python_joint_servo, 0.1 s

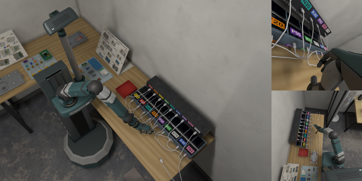R joints -30 50 101 -20 -13, 604 328 82, 25 -2 -97, 74 65 18, 18, tips 17 24 107, 17 70 108, 7 44 75. Torso joints 711. Base. Camera 1127 -161 1703, -45 35 -82, 64 76 -3
arm.servo_j([-0.531, 0.880, 1.771, -0.350, -0.233])
arm.gripper.move(0.018)
arm.move_thumb(0.017, 0.024, 0.107)
arm.move_index(0.017, 0.070, 0.108)
arm.move_middle(0.007, 0.044, 0.075)
torso.move(0.711)
base.move(0.000, 0.000, 0.000)

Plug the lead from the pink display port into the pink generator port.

arm.servo_j([-0.479, 0.959, 1.643, -0.285, -0.541])
arm.move_index(0.017, 0.071, 0.108)
arm.move_middle(0.007, 0.044, 0.074)
